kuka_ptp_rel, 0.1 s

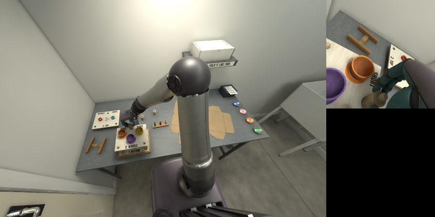R joints -14 28 15 111 53 28 -98, 418 293 161, 0 0 -100, 18 98 0, 19, tips 16 27 124, 24 61 125, 7 61 125, -10 43 56, -22 41 51. Torso joints 727. Base. Camera 18 142 787, 62 -11 -78, -17 -98 0

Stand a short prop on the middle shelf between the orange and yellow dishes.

GRIP(4.4)
